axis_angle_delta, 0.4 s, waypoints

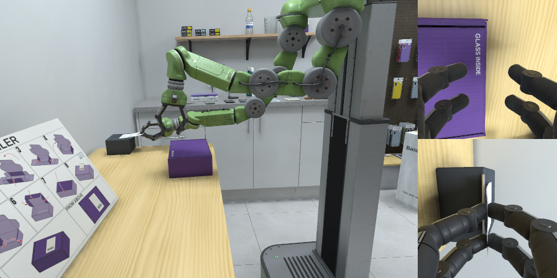R 779 -266 88, 98 9 -18, 18 1 98, 0, tips 18 -5 146, 18 6 146, -18 5 146, -18 -6 145. L 623 53 172, 17 0 -98, 98 1 17, 40, tips 18 28 147, 18 -28 147, -18 -27 146, -18 28 146. Base. Camera 552 1085 404, -6 -96 -26, -100 8 -4

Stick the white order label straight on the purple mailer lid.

right position: -4.1 -0.1 5.1; rotation: 0.09 -1.00 0.02 0.3; thumb: 0.0 1.5 -0.9; index: 0.0 -2.3 -1.3; middle: 0.0 -2.4 -1.4; ring: 0.0 2.1 -1.2
left position: -0.1 0.1 0.0; rotation: 0.01 -0.99 0.15 0.1; gripper: 4.1; thumb: 0.0 0.0 0.0; index: 0.0 0.0 0.0; middle: 0.0 0.0 0.0; ring: 0.0 0.0 0.0
base: 0.0 0.0 0.0
